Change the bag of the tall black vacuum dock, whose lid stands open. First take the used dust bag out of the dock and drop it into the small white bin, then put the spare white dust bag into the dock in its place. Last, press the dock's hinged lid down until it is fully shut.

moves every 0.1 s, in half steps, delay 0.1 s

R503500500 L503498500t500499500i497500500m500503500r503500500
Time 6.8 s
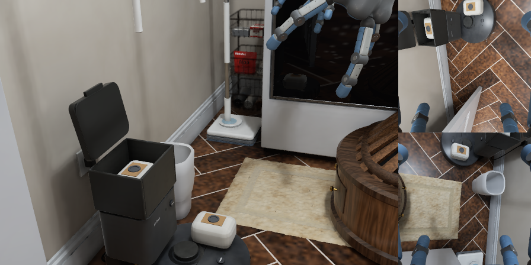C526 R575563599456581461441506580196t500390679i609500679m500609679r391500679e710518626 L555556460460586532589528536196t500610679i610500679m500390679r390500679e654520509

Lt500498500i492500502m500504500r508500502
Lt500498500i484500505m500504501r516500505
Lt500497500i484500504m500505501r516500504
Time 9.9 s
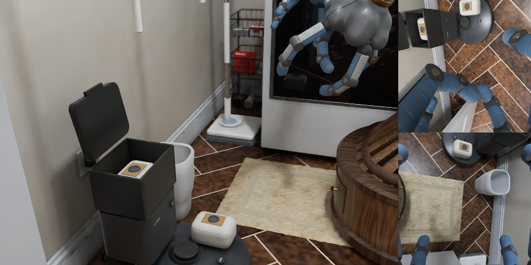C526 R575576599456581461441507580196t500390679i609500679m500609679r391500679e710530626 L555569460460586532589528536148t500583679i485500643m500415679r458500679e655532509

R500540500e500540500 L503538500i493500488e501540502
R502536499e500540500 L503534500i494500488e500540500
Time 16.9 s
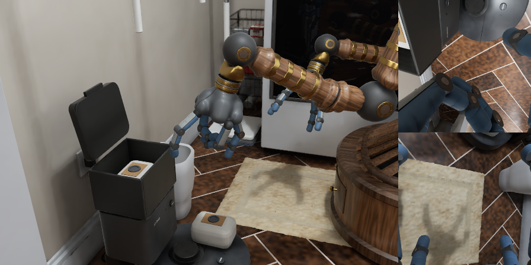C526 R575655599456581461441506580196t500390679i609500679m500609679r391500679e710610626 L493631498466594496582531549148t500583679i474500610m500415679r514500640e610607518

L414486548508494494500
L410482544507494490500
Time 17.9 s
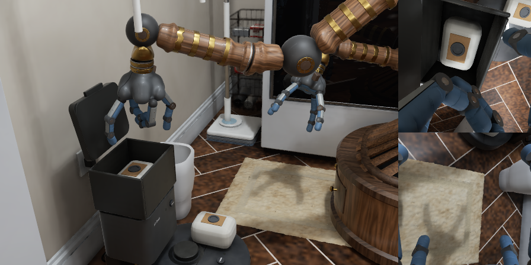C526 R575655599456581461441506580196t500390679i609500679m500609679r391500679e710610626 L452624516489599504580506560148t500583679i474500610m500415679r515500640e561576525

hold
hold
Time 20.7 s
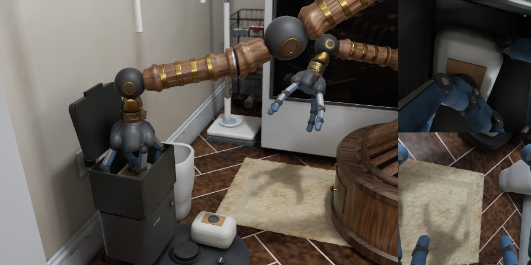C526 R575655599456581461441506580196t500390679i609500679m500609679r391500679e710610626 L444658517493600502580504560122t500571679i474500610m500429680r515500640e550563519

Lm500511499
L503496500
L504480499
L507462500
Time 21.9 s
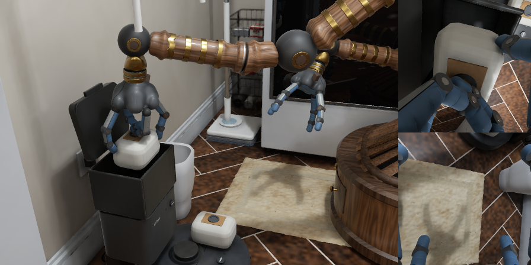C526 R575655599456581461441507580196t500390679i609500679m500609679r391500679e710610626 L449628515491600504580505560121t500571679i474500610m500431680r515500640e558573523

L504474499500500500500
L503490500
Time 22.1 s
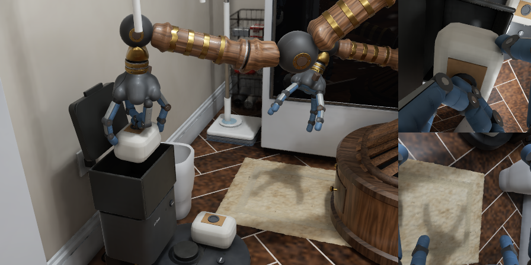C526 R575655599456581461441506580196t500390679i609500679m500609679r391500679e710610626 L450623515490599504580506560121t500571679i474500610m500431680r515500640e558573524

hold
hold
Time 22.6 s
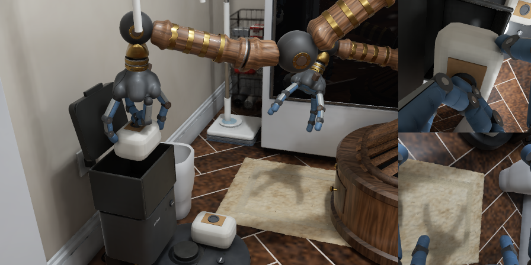C526 R575655599456581461441506580196t500390679i609500679m500609679r391500679e710610626 L450622515490599504580505560121t500571679i474500610m500431680r515500640e558573524

L530478527500500510500
L547472547501502514500
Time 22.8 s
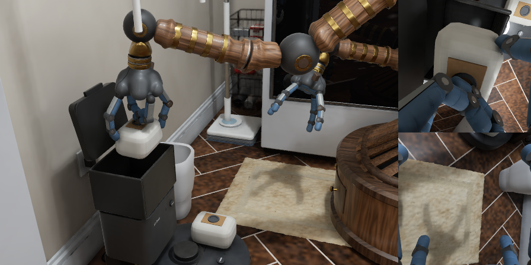C526 R575655599456581461441506580196t500390679i609500679m500609679r391500679e710610626 L452620517487599504580508560121t500571679i474500610m500431680r515500640e560575524

L559468561500502517500
L566472573500502517500
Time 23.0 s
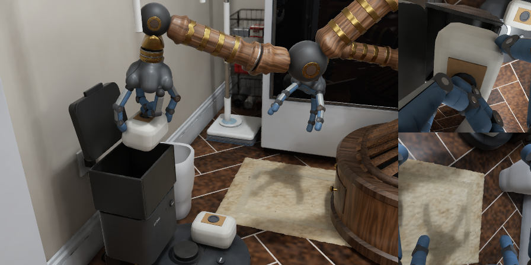C526 R575655599456581461441507580196t500390679i609500679m500609679r391500679e710610626 L457617523481598504580513559120t500571679i474500610m500431680r515500640e566581527

L566484580501502519500
L558506586503504518500
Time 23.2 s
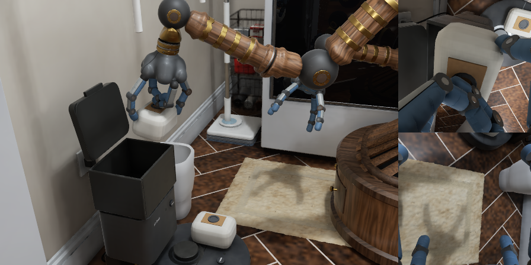C526 R575655599456581461441507580196t500390679i609500679m500609679r391500679e710610626 L464614531474596504579519559120t500571679i474500610m500431680r515500640e575588530

L547528587502504513500
L533548585502504509500
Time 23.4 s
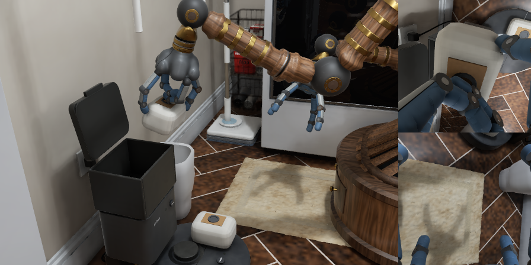C526 R575655599456581461441506580196t500390679i609500679m500609679r391500679e710610626 L470616540468594506578523558120t500571679i474500610m500431680r515500640e584594532

L521564579503504508500
L511576572505504504500
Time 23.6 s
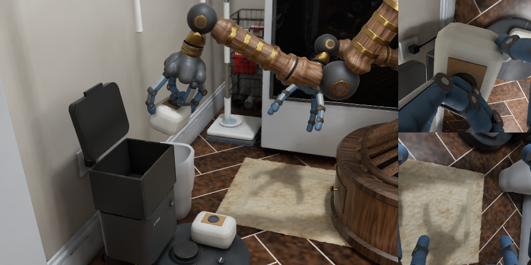C526 R575655599456581461441507580196t500390679i609500679m500609679r391500679e710610626 L473622550465593506578526557120t500571679i474500610m500431680r515500640e591598534

L503582565
L496580565503504500500
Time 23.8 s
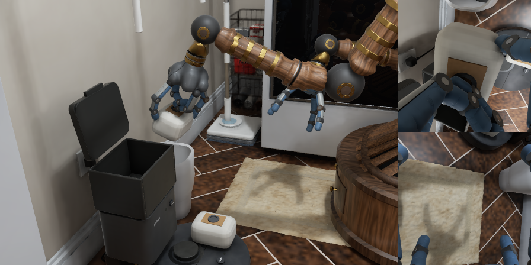C526 R575655599456581461441506580196t500390679i609500679m500609679r391500679e710610626 L474631557464593508579525556120t500571679i474500610m500431680r515500640e595600534

L493578568503504500500
L489574570504504499500
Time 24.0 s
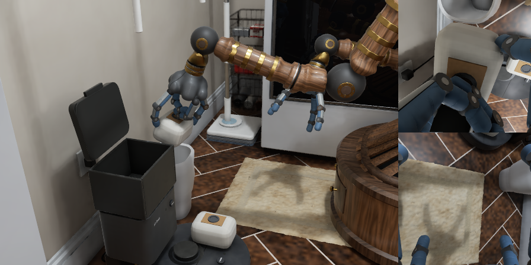C526 R575655599456581461441506580196t500390679i609500679m500609679r391500679e710610626 L473640565465593509580525555120t500571679i474500610m500431680r515500640e596600536

L485570573504504499500
L480566577502504499500
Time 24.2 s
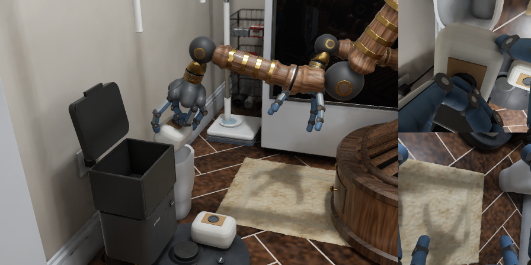C526 R575655599456581461441506580196t500390679i609500679m500609679r391500679e710610626 L472648573466593511581523555120t500571679i474500610m500431680r515500640e596600537

L475562578502504499500
L474554579503504498500
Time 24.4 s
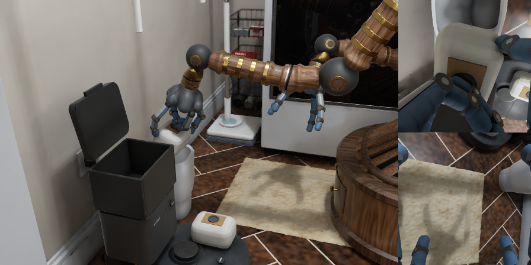C526 R575655599456581461441506580196t500390679i609500679m500609679r391500679e710610626 L469656582467594512582522553120t500571679i474500610m500431680r515500640e593597541

L474546576503504498500
L475532561502502499500
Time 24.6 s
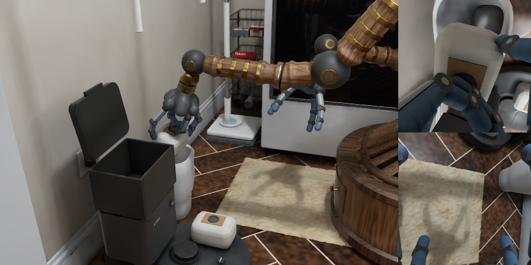C526 R575655599456581461441506580196t500390679i609500679m500609679r391500679e710610626 L466662590468594513583521552120t500571679i474500610m500431680r515500640e588594545

L481520541502502499500
L491508522
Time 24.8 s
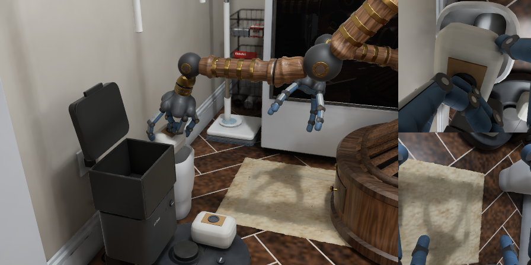C526 R575655599456581461441507580196t500390679i609500679m500609679r391500679e710610626 L464666597469594513583520552120t500571679i474500610m500431680r515500640e583589548

hold
hold
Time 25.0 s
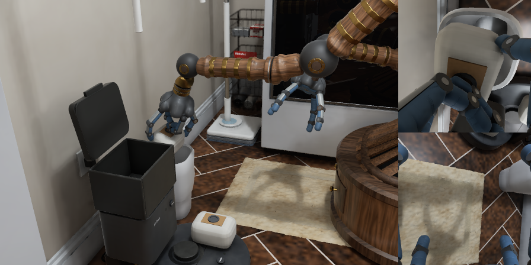C526 R575655599456581461441507580196t500390679i609500679m500609679r391500679e710610626 L463667598470594514583519552120t500571679i474500610m500431680r515500640e581587550

hold
hold
hold
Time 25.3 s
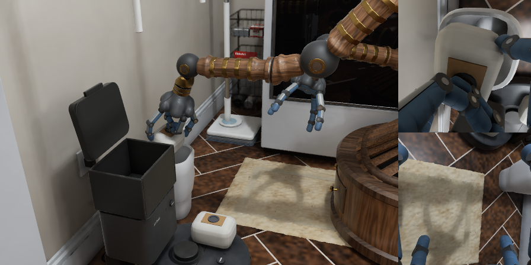C526 R575655599456581461441507580196t500390679i609500679m500609679r391500679e710610626 L463667598469594514583520552120t500571679i474500610m500431680r515500640e581587550

L499498498
hold
L499498498
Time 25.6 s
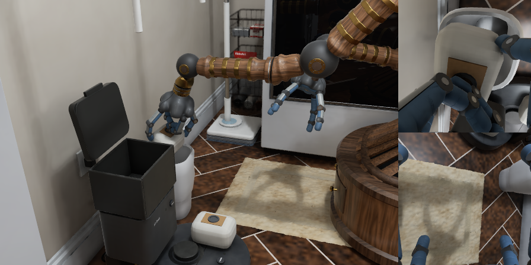C526 R575655599456581461441507580196t500390679i609500679m500609679r391500679e710610626 L463667598469594514583520552120t500571679i474500610m500431680r515500640e581587550

hold
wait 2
L503514500
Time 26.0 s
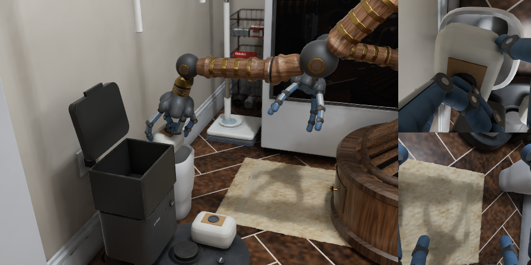C526 R575655599456581461441507580196t500390679i609500679m500609679r391500679e710610626 L463667598469594514583519552120t500571679i474500610m500431680r515500640e580587550

L503532500
L503540500
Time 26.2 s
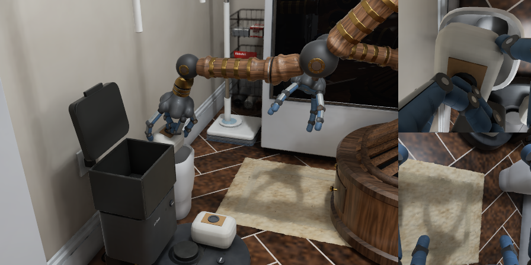C526 R575655599456581461441507580196t500390679i609500679m500609679r391500679e710610626 L463668598469594514583519552120t500571679i474500610m500431680r515500640e580587550

L503534500
L503518500
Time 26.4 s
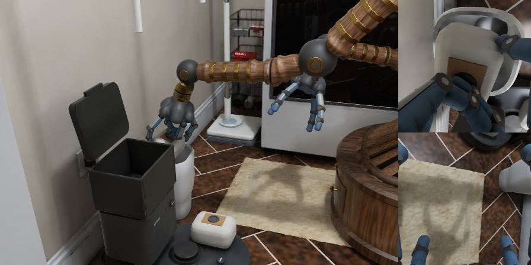C526 R575655599456581461441507580196t500390679i609500679m500609679r391500679e710610626 L463673598470594514583519552120t500571679i474500610m500431680r515500640e579586550

hold
hold
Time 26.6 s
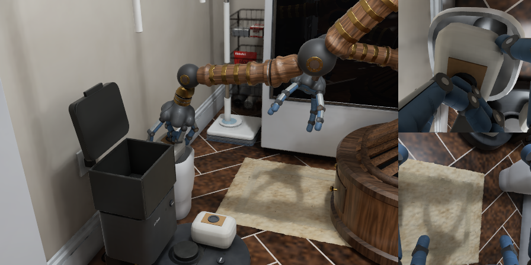C526 R575655599456581461441507580196t500390679i609500679m500609679r391500679e710610626 L463675598469594514583519552120t500571679i474500610m500431680r515500640e579586550

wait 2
Lt500512500m500488500
hold
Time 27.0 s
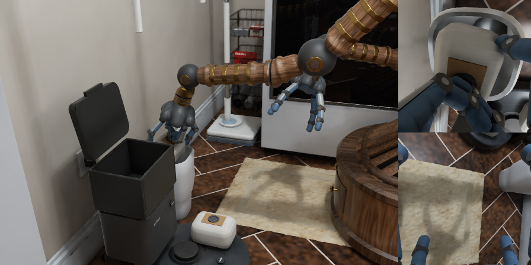C526 R575655599456581461441507580196t500390679i609500679m500609679r391500679e710610626 L463675598469594514583520552120t500571679i474500610m500431680r515500640e579586550

Lm500489499
Lm500493499
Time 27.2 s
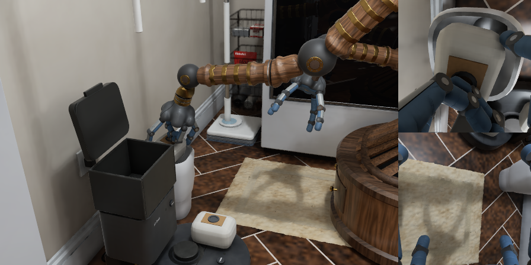C526 R575655599456581461441507580196t500390679i609500679m500609679r391500679e710610626 L463675598469594514583520552139t500580679i474500610m500422680r515500640e579586550

Lr506500491
hold
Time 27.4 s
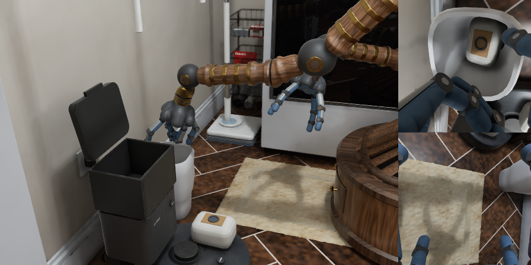C526 R575655599456581461441507580196t500390679i609500679m500609679r391500679e710610626 L463675598469594514583520552145t500582679i474500610m500418679r515500640e579586550

hold
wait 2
L512492486
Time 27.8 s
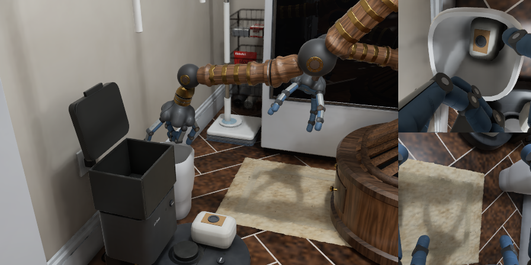C526 R575655599456581461441507580196t500390679i609500679m500609679r391500679e710610626 L463675598469594514583520552148t500582679i474500610m500416679r515500640e579586550

L527484470500504503500
L544480452498508507500
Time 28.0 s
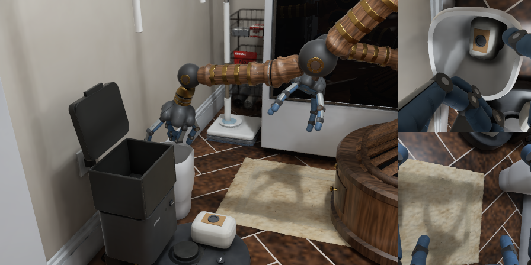C526 R575655599456581461441507580196t500390679i609500679m500609679r391500679e710610626 L464675597469594514583520552148t500582679i474500610m500416679r515500640e581587549

L558478440496508505500
L568484430495508504500
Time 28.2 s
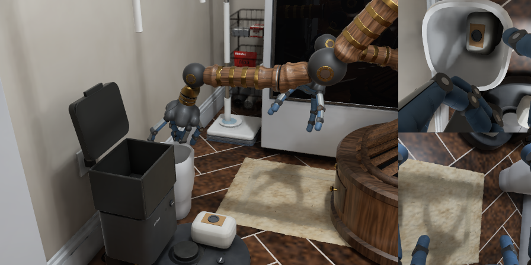C526 R575655599456581461441507580196t500390679i609500679m500609679r391500679e710610626 L469672592467593514584522549148t500582679i474500610m500416679r515500640e588594545

L571492425495510504500
L576502424494512502500
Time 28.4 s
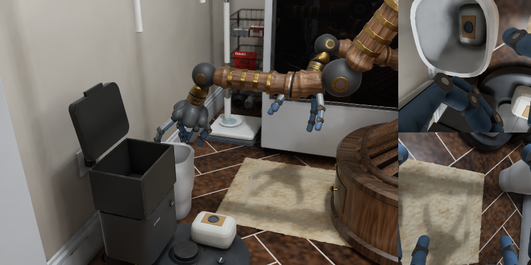C526 R575655599456581461441507580196t500390679i609500679m500609679r391500679e710610626 L476670585466593514585524546148t500582679i474500610m500416679r515500640e598600539

L577510426493510500500
L577516429492510499500
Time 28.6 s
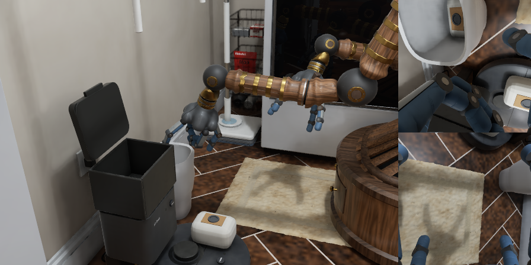C526 R575655599456581461441507580196t500390679i609500679m500609679r391500679e710610626 L484670576466593513587526542148t500582679i474500610m500416679r515500640e607605533

L575520427490510497500
L564522421490510493500
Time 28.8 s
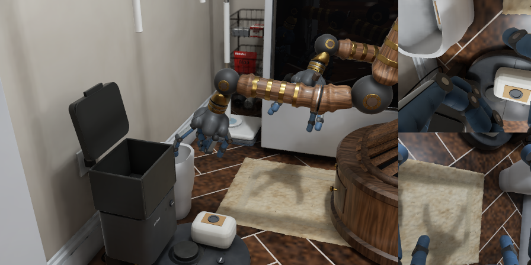C526 R575655599456581461441507580196t500390679i609500679m500609679r391500679e710610626 L493672568466593512589527538148t500582679i474500610m500416679r515500640e615608528

L552524412488510487500
L532522409486512481500
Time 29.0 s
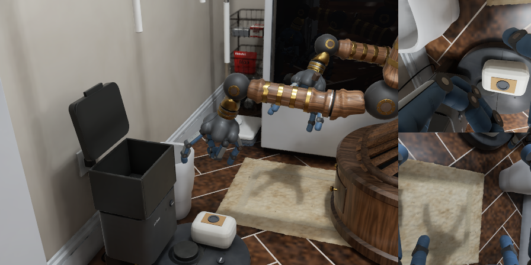C526 R575655599456581461441507580196t500390679i609500679m500609679r391500679e710610626 L500674560469594510590527533148t500582679i474500610m500416679r515500640e622610524

L516522407484512475500
L499522414483510473500
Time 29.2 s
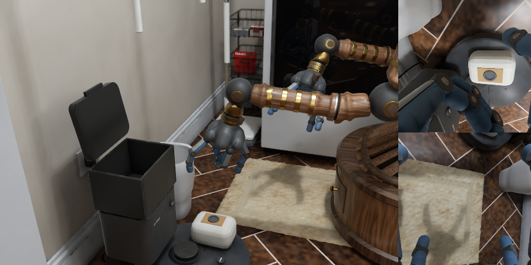C526 R575655599456581461441507580196t500390679i609500679m500609679r391500679e710610626 L504677549475597506593522528148t500582679i474500610m500416679r515500640e623611522

L486518423483508473500
L485512442486506478500
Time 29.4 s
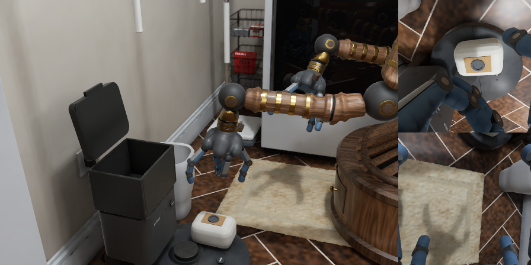C526 R575655599456581461441507580196t500390679i609500679m500609679r391500679e710610626 L504680540485599501596514523148t500582679i474500610m500416679r515500640e618609523

L486506461491502484500
L492502479494500492500
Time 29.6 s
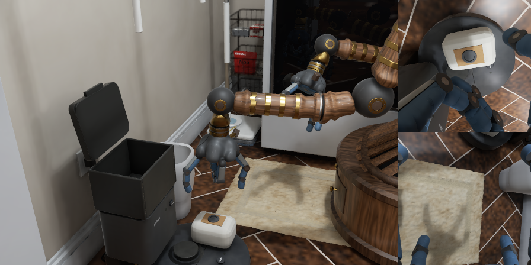C526 R575655599456581461441507580196t500390679i609500679m500609679r391500679e710610626 L503682532494600496598507519148t500582679i474500610m500416679r515500640e611608524

hold
hold
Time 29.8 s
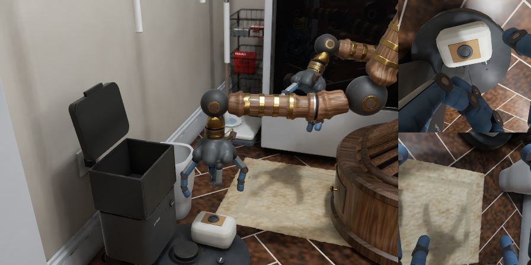C526 R575655599456581461441507580196t500390679i609500679m500609679r391500679e710610626 L502682530497600494598504519148t500582679i474500610m500416679r515500640e607606525

hold
L499514498
